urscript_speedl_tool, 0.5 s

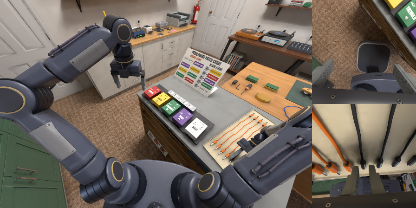R 450 658 142, -61 71 -35, 50 0 -87, 18. L -118 322 380, 0 100 0, 99 0 -12, 110. Base. Camera 687, 0 77 64, 100 0 0

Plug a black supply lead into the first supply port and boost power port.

speedl(in_tool([0.006, 0.001, 0.009, 0.00, 0.00, 0.00]), a=5) # right
rq_move(255) # right
speedl(in_tool([0.000, 0.000, 0.000, 0.00, 0.00, 0.00]), a=5) # left
rq_move(0) # left
set_base([0.000, 0.000, 0.000])
